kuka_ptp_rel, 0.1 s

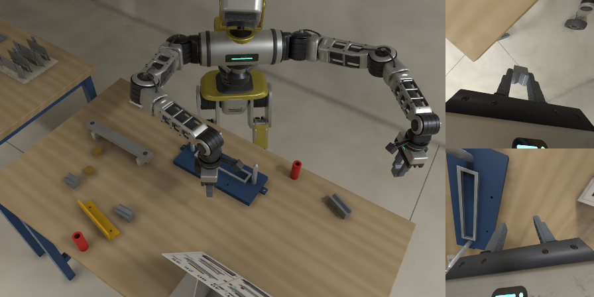R joints 103 24 -103 70 -76 88 -39, 543 -137 112, 0 0 -100, 99 -12 0, 56. L joints 111 54 -117 55 106 -88 89, 518 483 112, 0 0 -100, -100 -2 0, 30. Torso joints 362. Base. Camera 1230 -164 1119, -64 6 -77, 7 100 1

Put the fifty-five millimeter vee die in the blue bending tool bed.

R: PTP_REL {A1 0.06, A2 2.83, A3 -0.18, A4 -0.28, A5 -0.39, A6 0.30, A7 -0.81}
L: GRIP(19.6)
